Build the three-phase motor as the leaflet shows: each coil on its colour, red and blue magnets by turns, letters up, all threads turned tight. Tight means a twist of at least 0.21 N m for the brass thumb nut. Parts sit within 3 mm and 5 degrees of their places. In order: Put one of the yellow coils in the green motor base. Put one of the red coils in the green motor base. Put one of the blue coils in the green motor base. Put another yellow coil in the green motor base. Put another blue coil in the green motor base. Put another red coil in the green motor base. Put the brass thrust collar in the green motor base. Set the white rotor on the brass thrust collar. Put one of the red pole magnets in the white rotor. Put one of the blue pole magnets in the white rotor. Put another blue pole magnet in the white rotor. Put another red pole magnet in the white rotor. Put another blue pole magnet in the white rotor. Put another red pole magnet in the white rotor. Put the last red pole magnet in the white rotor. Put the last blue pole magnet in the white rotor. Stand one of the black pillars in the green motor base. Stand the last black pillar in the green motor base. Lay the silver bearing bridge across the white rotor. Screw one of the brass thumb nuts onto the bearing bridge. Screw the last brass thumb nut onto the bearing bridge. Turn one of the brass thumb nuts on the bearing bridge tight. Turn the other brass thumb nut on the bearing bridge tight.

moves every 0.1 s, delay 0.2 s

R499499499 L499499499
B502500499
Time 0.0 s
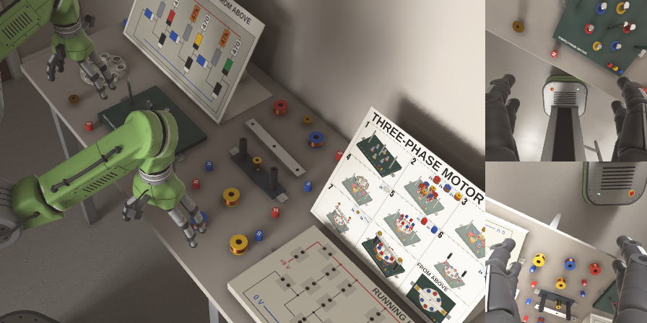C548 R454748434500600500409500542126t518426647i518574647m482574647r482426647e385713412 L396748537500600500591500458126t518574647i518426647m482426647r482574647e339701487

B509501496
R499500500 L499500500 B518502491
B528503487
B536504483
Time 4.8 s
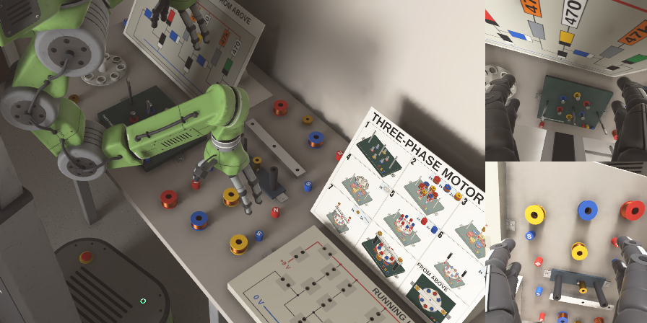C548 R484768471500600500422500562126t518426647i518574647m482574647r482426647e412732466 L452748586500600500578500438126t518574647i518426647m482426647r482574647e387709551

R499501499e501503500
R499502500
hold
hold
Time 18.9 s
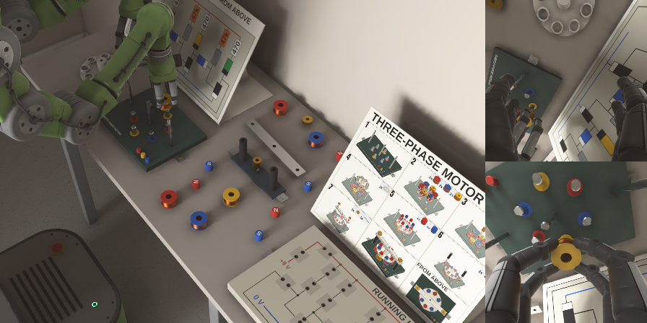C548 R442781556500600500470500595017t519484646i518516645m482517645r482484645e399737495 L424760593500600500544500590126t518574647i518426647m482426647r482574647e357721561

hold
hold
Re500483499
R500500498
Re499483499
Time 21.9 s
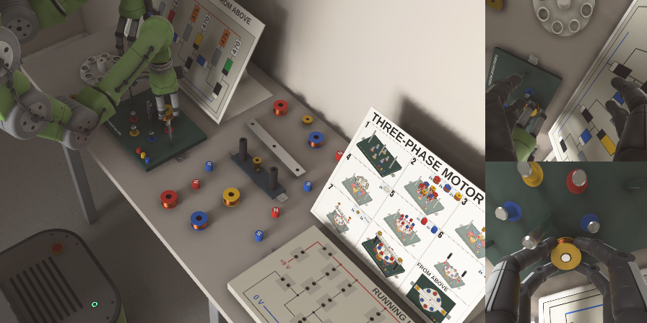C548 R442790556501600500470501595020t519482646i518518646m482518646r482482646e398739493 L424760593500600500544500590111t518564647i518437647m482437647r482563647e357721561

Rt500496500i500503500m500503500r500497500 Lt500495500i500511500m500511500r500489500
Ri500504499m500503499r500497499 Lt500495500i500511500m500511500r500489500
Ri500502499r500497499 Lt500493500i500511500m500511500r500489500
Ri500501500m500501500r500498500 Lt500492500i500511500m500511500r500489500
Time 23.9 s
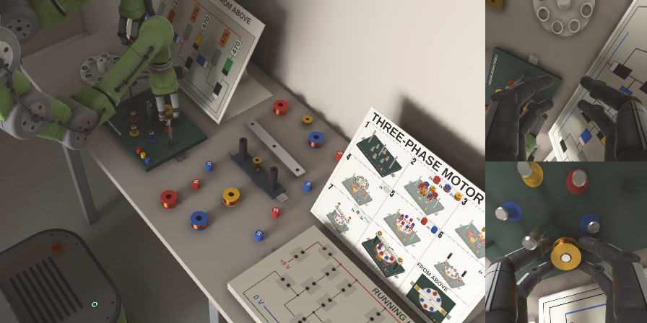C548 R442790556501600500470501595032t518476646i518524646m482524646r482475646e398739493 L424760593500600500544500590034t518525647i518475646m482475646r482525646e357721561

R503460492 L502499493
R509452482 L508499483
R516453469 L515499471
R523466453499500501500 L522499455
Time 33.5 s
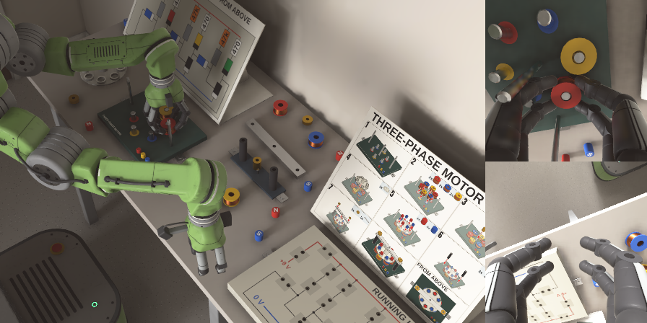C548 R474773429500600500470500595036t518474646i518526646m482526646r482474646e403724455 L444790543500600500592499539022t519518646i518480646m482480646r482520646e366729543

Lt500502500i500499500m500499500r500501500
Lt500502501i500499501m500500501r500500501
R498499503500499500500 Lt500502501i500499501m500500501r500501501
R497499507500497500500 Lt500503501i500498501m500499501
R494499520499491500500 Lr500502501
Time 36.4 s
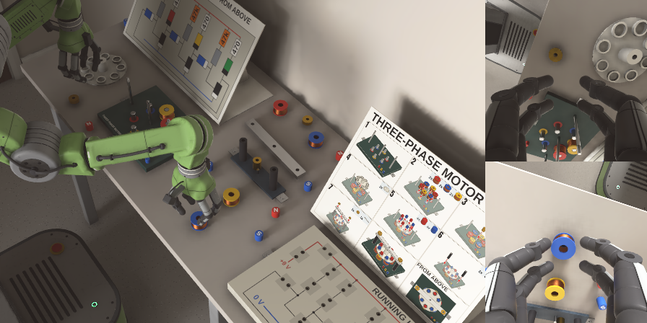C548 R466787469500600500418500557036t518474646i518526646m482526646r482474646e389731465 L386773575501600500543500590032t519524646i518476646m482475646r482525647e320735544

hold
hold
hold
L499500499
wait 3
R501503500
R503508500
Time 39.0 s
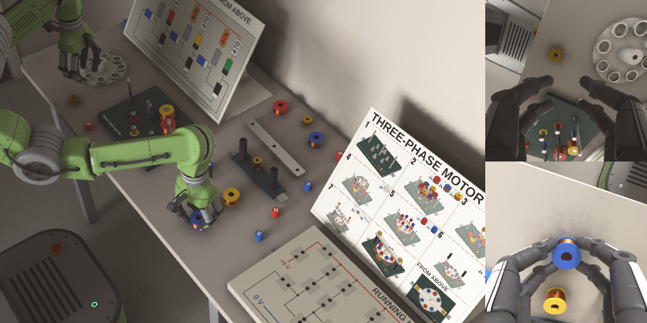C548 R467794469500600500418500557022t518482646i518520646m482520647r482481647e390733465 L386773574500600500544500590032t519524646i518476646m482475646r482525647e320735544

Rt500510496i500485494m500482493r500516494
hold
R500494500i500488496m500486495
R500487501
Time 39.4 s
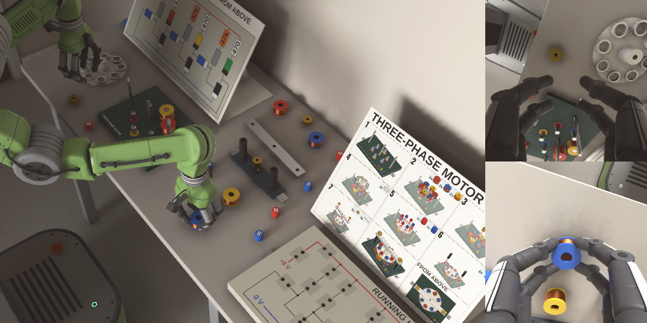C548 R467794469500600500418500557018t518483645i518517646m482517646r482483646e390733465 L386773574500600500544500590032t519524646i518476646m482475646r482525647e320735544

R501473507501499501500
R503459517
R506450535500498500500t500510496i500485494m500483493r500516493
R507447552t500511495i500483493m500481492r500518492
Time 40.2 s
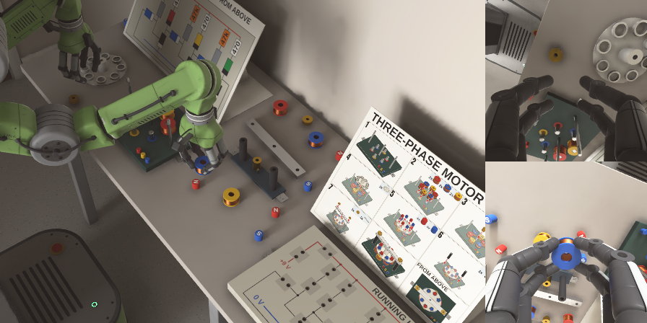C548 R470766494500600500416500554016t519485645i518517645m482517646r482484646e398724470 L387773574500600500544500590032t519524646i518476646m482475646r482525647e320735544

R454495562501497500500e486500513
R445498554501496500500e480497507 Le500500500
R441500543501496501500
R443505532501497501500
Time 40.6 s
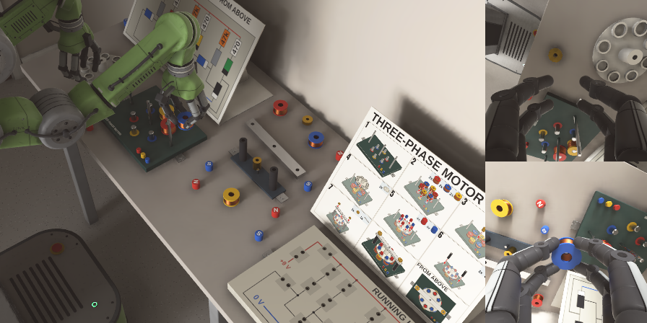C548 R456761522501600499413501550016t519485645i518517645m482517646r482484646e398720478 L386773574500600500544500590032t519524646i518476646m482475646r482525647e320735543

R456518520
R472531510501499501500
R486539504
R495539501
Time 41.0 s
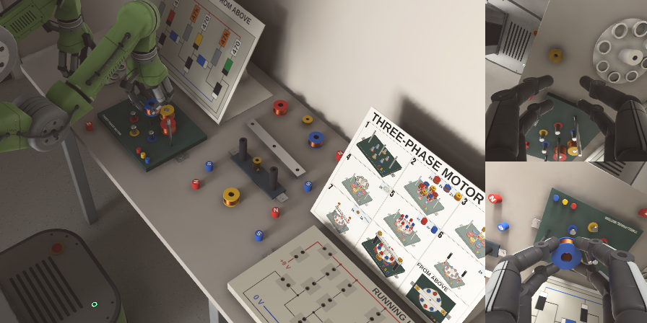C548 R436765534501600499411501546016t519485645i518517645m482517646r482484646e389723477 L386773574500600500544500590032t519524646i518476646m482475646r482525647e320735544

R499529500
R499517499
R499506499
hold
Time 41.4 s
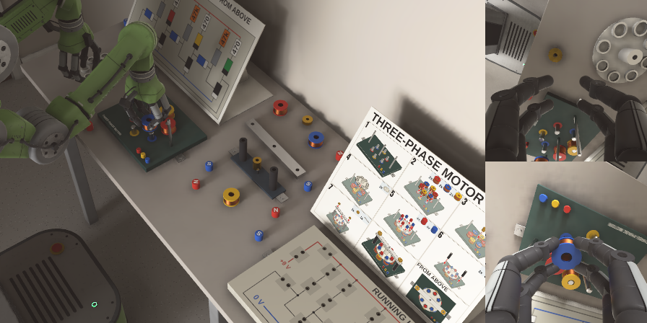C548 R434779535500600500411500546016t519485645i518517645m482517646r482484646e387731476 L387773574500600500544500590032t519524646i518476646m482475646r482525647e320735544

hold
hold
hold
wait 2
R500499498
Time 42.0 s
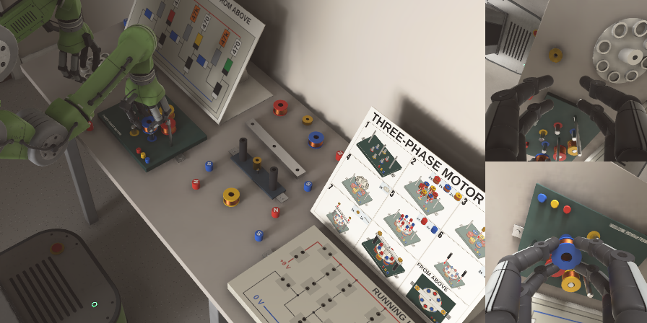C548 R434780535500600500411500546016t519485645i518517645m482517646r482484646e387731475 L386773574500600500544500590032t519524646i518476646m482475646r482525647e320735544

hold
Rt499512495i501481492m501479491r501520491
R499500500i501481492m501479491r501520491
Ri501481492m501479491r501520491
R499502500i501481492m501479491r501520491e500507501
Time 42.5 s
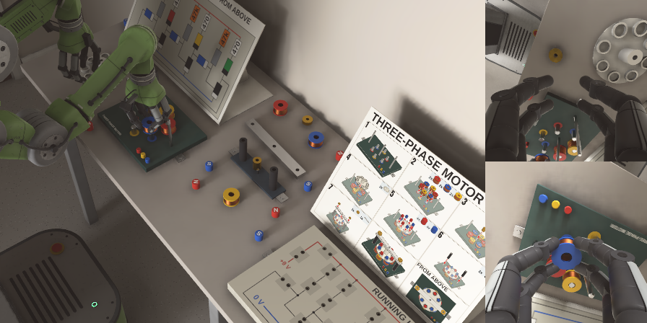C548 R434780534500600500411500546016t519485645i518517645m482517646r482484646e387731475 L386773574500600500544500590032t519524646i518476646m482475646r482525647e320735543

R499505500i501481492m501479491r501520491e500508500
R499507500500500499500i501481492m501479491r501520491e499506500
R499505501i502481492m502479491r502520491e499502500
R499505500i502481492m502479491r502520491e500502500
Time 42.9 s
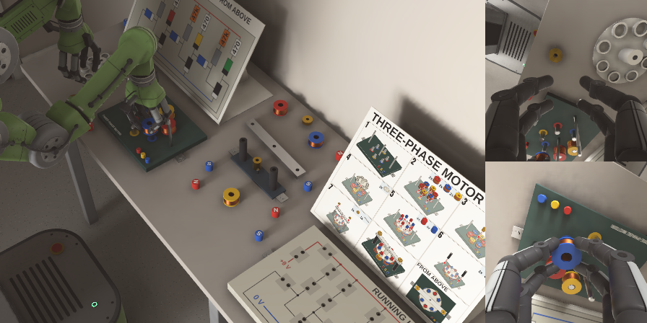C548 R434782535500600500411500546016t519485645i518517645m482517646r482484646e387734475 L386773574500600500544500590032t519524646i518476646m482475646r482525647e320736544

R500504499i502481492m502479491r502520491
R500507499i502481492m502479491r502520491
R499513500i502481491m502479491r502520491
R499515499i502481491m502479491r502520491
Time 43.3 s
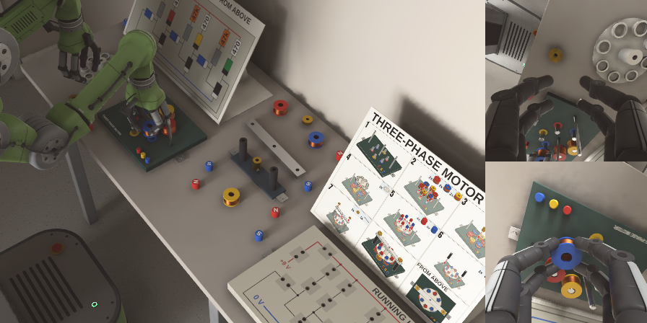C548 R434784535500600500411500546016t519485645i518517645m482517646r482484646e387734475 L386773574500600500544500590032t519524646i518476646m482475646r482525647e320736544

R499510499i502481492m502480491r502520491
R499504499i502481492m502480491r502520491
Ri502481492m502480491r502520491
Rt499512495i502481492m502480492r502520491
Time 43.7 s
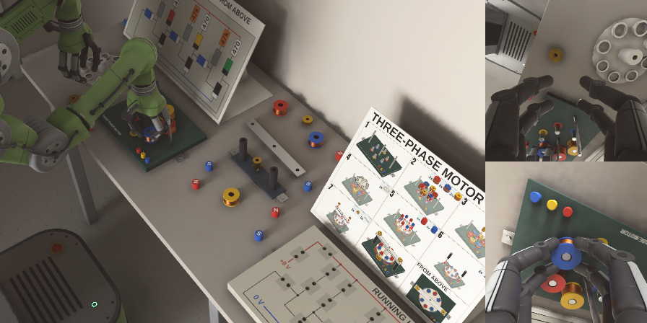C548 R434790535500600500411500546016t519485645i518516645m482517646r482484646e386736475 L386773574500600500544500590032t519524646i518476646m482475646r482525647e320736544

Ri502481492m502480492r502520491
Ri502481492m502480492r502520491
R500500500t499506497i501490496m501489496r501511496
Rt501500500i500499500m500499500r500501500
Rt500499500i500501500m500501500r500499500
R499499499t500499500i500501500m500501500r500499500
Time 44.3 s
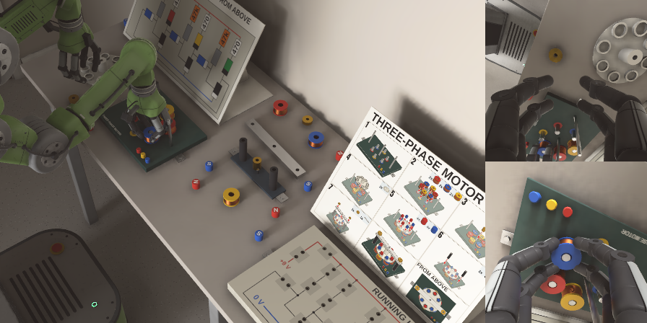C548 R434790535500600500411500546016t519485645i518516645m482517646r482484646e386736475 L386773574500600500544500590032t519524646i518476646m482475646r482525647e320736544

Rt500498500i500502500m500502500r500498500
Rt500498500i500502500m500502500r500498500
Rt500494500i500505500m500505500r500495500
Rt499494500i500506500m500506500r500494500
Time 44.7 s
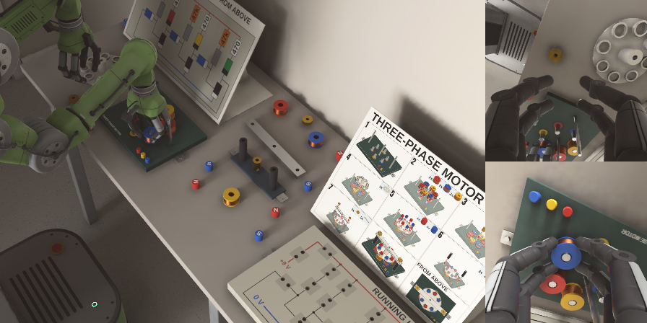C548 R434790535500600500411500546021t519482646i518519646m482519646r482481646e386736475 L386773574500600500544500590032t519524646i518476646m482475646r482525647e320736544

Rt499496500i500504500m500504500r500496500
Rt500498501i500502501
hold
hold
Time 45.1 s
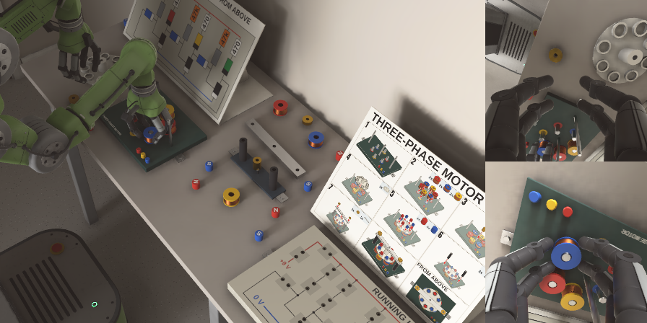C548 R434790535500600500411500546034t519475647i518525647m482525646r482476646e386736475 L386773574500600500544500590032t519524646i518476646m482475646r482525647e320736544

R499500500
hold
R499497499
R499493499
R499482499
R499468500
R501456498500501501500
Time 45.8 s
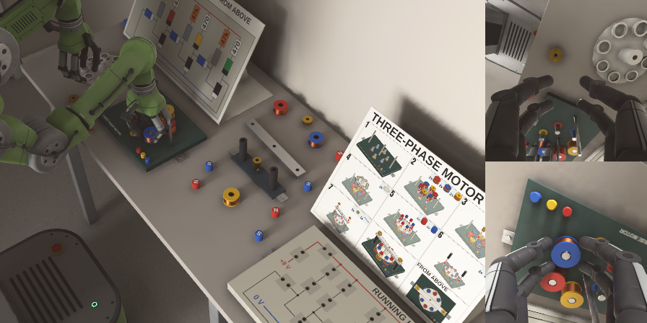C548 R434788535501600500411500546034t519475647i518525647m482525646r482476646e386736474 L386773574500600500544500590032t519524646i518476646m482475646r482525647e320736544

R504450496500503501500
R513453488500508501500
R525463477499516500500
R538476465499524500500
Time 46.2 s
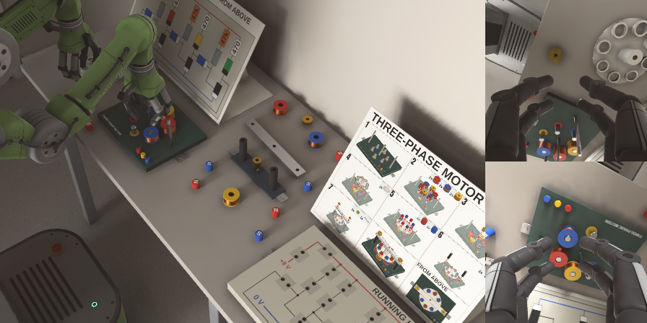C548 R435770534500600501413500549034t519475647i518525647m482525646r482476646e387730476 L386773574500600500544500590032t519524646i518476646m482475646r482525647e320736544

R547489456499530500500
R552502451499534500500
R554514450499535500500
R554526450499535500500e522501494 Le500501500
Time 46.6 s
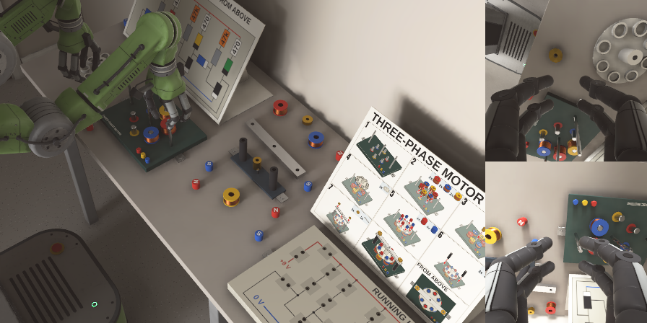C548 R449762521500600501431500572034t519475647i518525647m482525646r482476646e392724475 L386773574500600500544500590032t519524646i518476646m482475646r482525647e320736544

R554537450499535500500e524503493
R550543453500533499500
R544544459500529498500
R533534470500521498500
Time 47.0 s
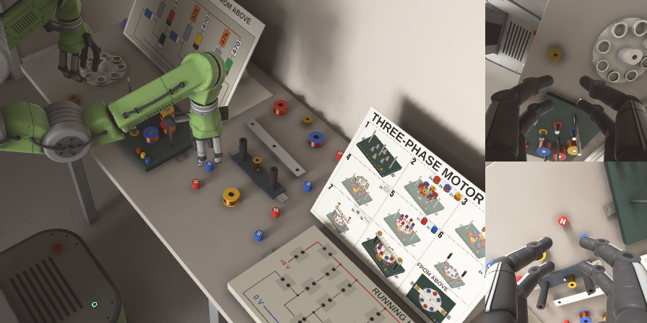C548 R474774498498600500481500598034t519475647i518525647m482525646r482476646e402726473 L386773574500600500544500590032t519524646i518476646m482475646r482525647e320736544

R519522482499513498500
R508510491499506498500
hold
hold
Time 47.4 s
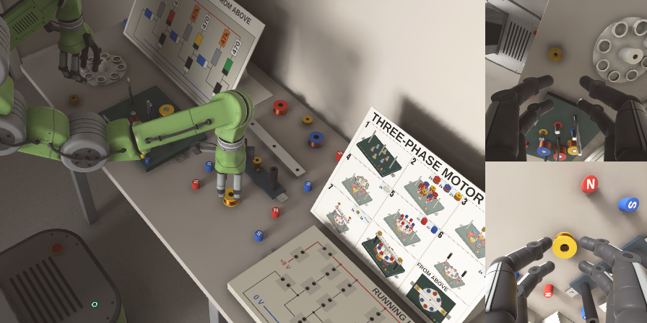C548 R486787487499600500507500600034t519475647i518525647m482525646r482476646e411730471 L387773574500600500544500590032t519524646i518476646m482475646r482525647e320736544

hold
hold
hold
R499504501t500499500i500501500m500501500r500499500
R499508501501501500500
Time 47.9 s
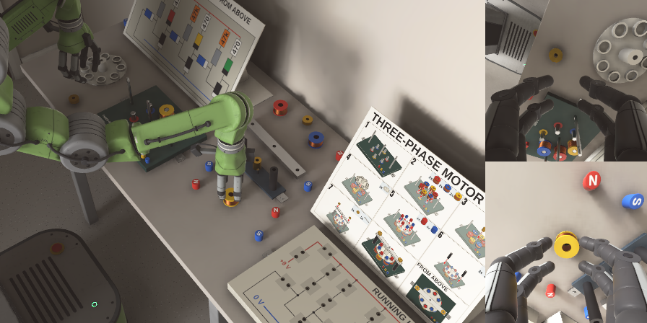C548 R486787487500600500508500600034t519475647i518525647m482525646r482476646e411731471 L386773574500600500544500590032t519524646i518476646m482475646r482525647e321736544

R499512501
R499512500
R498511500r500499500
R499507500500500499500
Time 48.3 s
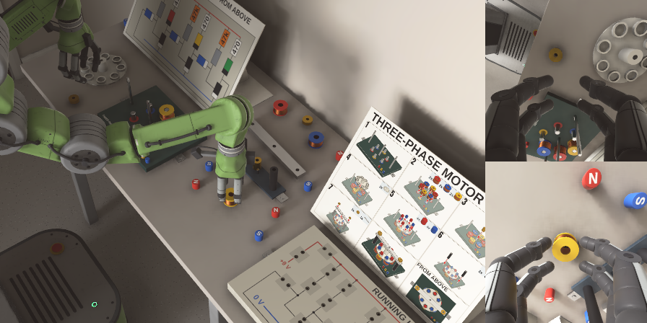C548 R486790487500600501508500600035t519475647i518526647m482525646r482475646e411732471 L386773574500600500544500590032t519524646i518476646m482475646r482525647e321736544

hold
R499500500
hold
hold
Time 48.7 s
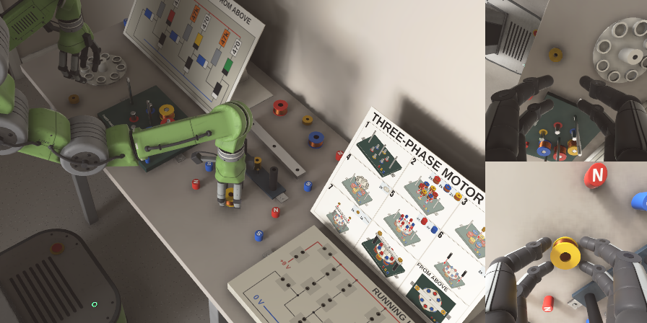C548 R486794487500600500508500600035t519474647i518526647m482526646r482474646e411733471 L386773574500600500544500590032t519524646i518476646m482475646r482525647e321736544

Rt500505500i500495500m500496500r500505500
Rr500509500
Rt500505500i500495500m500496500r500504500
Rt500505500i500495500m500496500r500504500
Ri500495500m500496500r500504500
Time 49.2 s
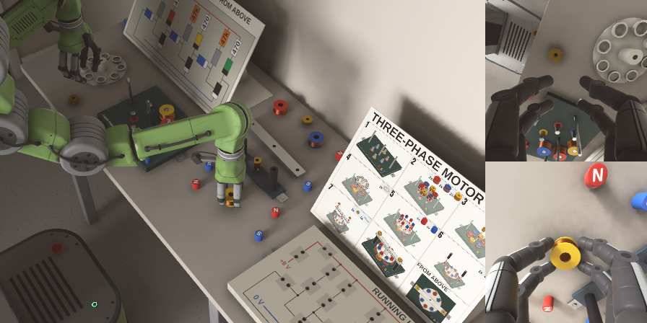C548 R486794487500600501508499600027t519479647i518522647m482523646r482479646e411733471 L386773574500600500544500590032t519524646i518476646m482475646r482525647e321736544

Rm500496500
Rt500503499i500496498m500497499r500503499
Rt500509497i500487495m500489496r500511496
Rt499514494i500480491m500481492r500519492
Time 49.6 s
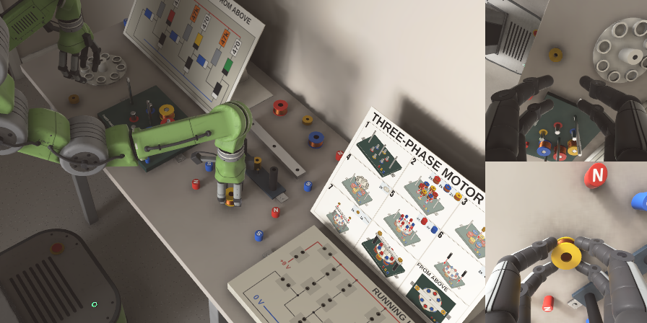C548 R486794487500600501508499600021t519482647i518519647m482520646r482481647e411733471 L386773574500600500544500590032t519524646i518476646m482475646r482525647e321736544

Rt499514494i500479491m500481492r500520491
R499496500i500481492m500483494r500519492
R499492500t500512495m500484494
R497480504499500500500i500481492m500483493
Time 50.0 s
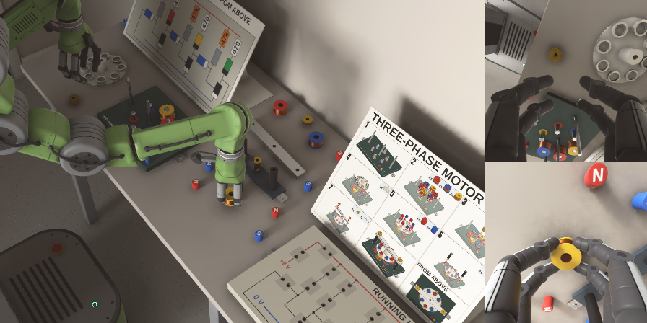C548 R486794487500600501508499600016t519485646i518516646m482517645r482483646e411733471 L386773574500600500544500590032t519524646i518476646m482475646r482525647e321736544

R493465511
R485452523
R474447538
R463448551500501501500
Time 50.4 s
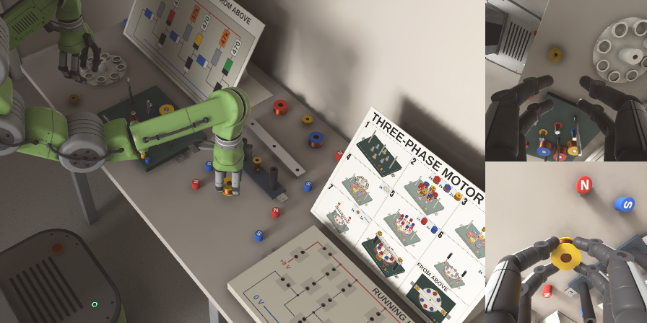C548 R485784490500600500508500600016t519485646i518516646m482517645r482483646e410731472 L387773574500600500544500590032t519524646i518476646m482475646r482525647e321736544

R453454558500502501500
R446466558e477480512 Le500501500
R440482555500501501500
R435493549
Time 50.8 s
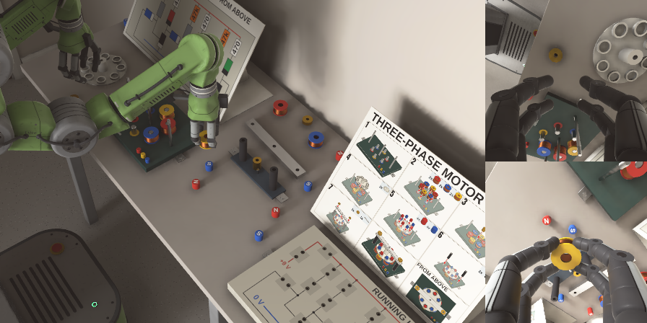C548 R469764511501600500510500599016t519485646i518516646m482517645r482483646e404725477 L386773574500600500544500590032t519524646i518476646m482475646r482525647e321736544

R432499544501501501500
R432500537501501501500i500482493m500484494
R434503529
R445511521500501502500
